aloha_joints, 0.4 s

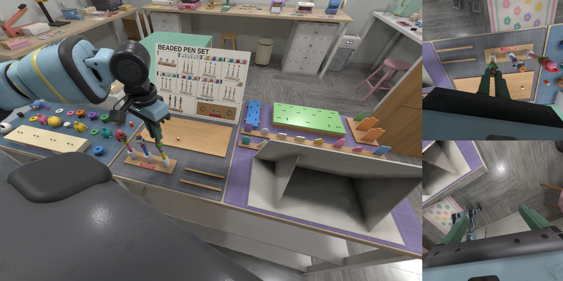R joints 25 116 19 103 120 -99 20, 389 -467 352, 0 0 -100, 0 -100 0, 110. L joints 111 75 -79 125 92 -96 -135, 398 351 159, -1 0 -100, 8 100 0, 11. Torso joints 402. Base. Head 30 48. Camera 184 39 515, 58 33 -74, 50 -87 0
[1.944, 1.300, -1.378, 2.173, 1.613, -1.677, -2.352, 0.10, 0.439, 2.025, 0.334, 1.796, 2.086, -1.729, 0.353, 1.00, 0.402, 0.000, 0.000, 0.000, 0.521, 0.839]

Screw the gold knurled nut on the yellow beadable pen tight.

[1.939, 1.300, -1.376, 2.173, 1.610, -1.676, -2.413, 0.08, 0.438, 2.026, 0.335, 1.796, 2.087, -1.729, 0.353, 1.00, 0.402, 0.000, 0.000, 0.000, 0.519, 0.839]
